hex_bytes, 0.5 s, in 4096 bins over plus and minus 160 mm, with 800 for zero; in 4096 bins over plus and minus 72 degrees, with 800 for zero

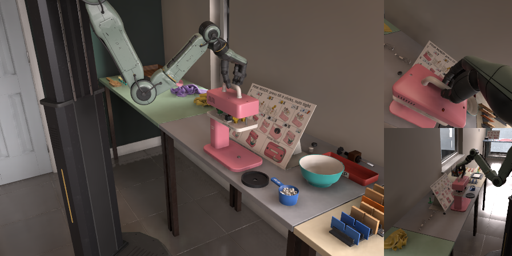R 160 405 1445, 0 100 1, 88 -1 48, 13, tips 20 38 149, 31 70 150, 8 71 150, -14 52 67. Base. Camera 1549, -1 39 92, 100 3 0

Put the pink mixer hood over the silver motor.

8067F98A0800800800FFF800800800800800800800800800800800800800800800
